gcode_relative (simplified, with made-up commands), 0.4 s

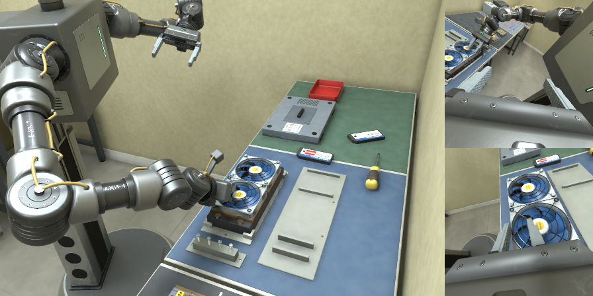R 501 -275 82, 34 74 -59, 91 -42 0, 34. L 349 70 336, -28 -88 -38, -95 20 24, 110. Base. Camera 553 -1069 717, -5 84 -54, 100 2 -7

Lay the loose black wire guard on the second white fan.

T1 G91 G1 X0.7 Y0.1 Z-0.7 A-0.1 B-0.2 C0.2 S49.2
